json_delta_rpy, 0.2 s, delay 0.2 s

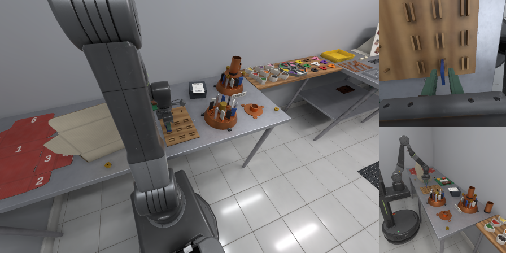R 392 -142 68, 0 0 -100, -99 11 0, 22. Base. Head -26 49. Camera -99 -34 636, 58 -28 -76, -43 -90 0

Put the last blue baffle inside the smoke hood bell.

{"arm": {"grip": 0.06}}
